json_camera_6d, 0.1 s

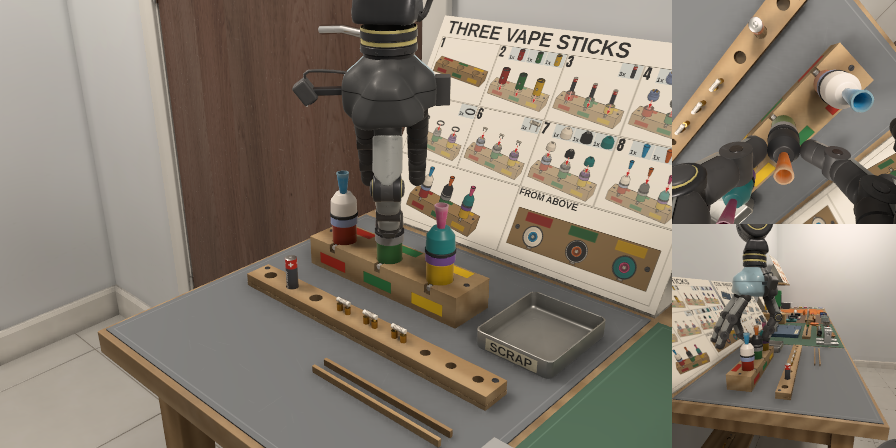R 62 -20 866, 4 91 42, 10 -42 90, 30, tips 0 -28 176, 30 103 173, 0 25 178, -30 104 172. Camera 448, -3 -91 -42
{"arm": {"position": [0.062, -0.020, 0.866], "rotation": [-0.994, -0.010, 0.109, 0.103, -0.421, 0.901], "gripper": 0.030, "thumb": [0.000, -0.028, 0.176], "index": [0.030, 0.103, 0.173], "middle": [0.000, 0.025, 0.178], "ring": [-0.030, 0.104, 0.172]}}

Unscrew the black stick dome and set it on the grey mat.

{"arm": {"position": [0.061, -0.020, 0.866], "rotation": [-0.862, -0.185, 0.471, 0.505, -0.376, 0.777], "gripper": 0.037, "thumb": [0.000, -0.033, 0.176], "index": [0.030, 0.107, 0.171], "middle": [0.000, 0.030, 0.178], "ring": [-0.030, 0.107, 0.170]}}
